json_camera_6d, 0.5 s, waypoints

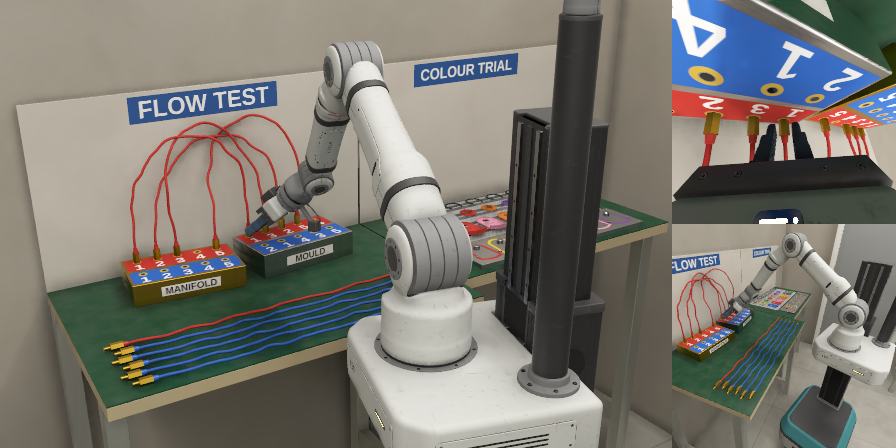R -195 10 1835, -67 52 53, -41 32 -85, 21. Base. Camera 1532, -2 -94 -35
{"arm": {"position": [-0.195, 0.010, 1.835], "rotation": [0.612, 0.791, 0.003, -0.414, 0.324, -0.851], "gripper": 0.021}, "base": [0.000, 0.000, 0.000]}

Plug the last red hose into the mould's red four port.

{"arm": {"position": [-0.069, 0.008, 1.785], "rotation": [0.917, 0.396, 0.041, -0.171, 0.487, -0.857], "gripper": 0.021}, "base": [0.000, 0.000, 0.000]}
